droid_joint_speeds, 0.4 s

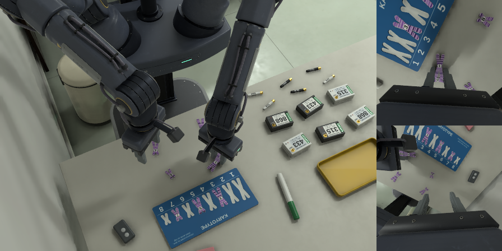R joints 4 38 26 83 -37 72 -11, 521 -147 178, -1 0 -100, 69 -73 0, 52. L joints -14 59 6 83 -33 50 -15, 521 40 16, 0 0 -100, -84 -55 0, 20. Torso joints 504. Camera 995 -188 1021, -51 15 -85, 32 95 -2

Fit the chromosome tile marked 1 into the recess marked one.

[0.00, 0.00, 0.00, 0.00, 0.00, 0.00, 0.00, 0.52, -0.01, -0.05, 0.02, 0.00, 0.02, 0.05, -0.01, 0.84, 0.000]
